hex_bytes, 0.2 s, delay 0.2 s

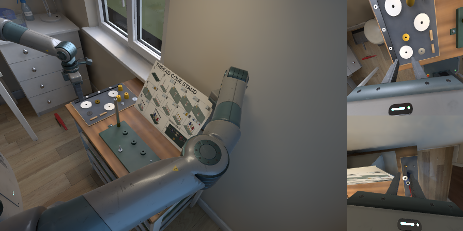R 252 602 524, 0 100 0, 47 0 -88, 32. L -415 717 769, 0 100 0, 58 0 -81, 43. Base. Camera 798, 9 72 69, 99 -13 0

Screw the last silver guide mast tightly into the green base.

8067FD80A800800800BEF800800800800800800AA4800800800
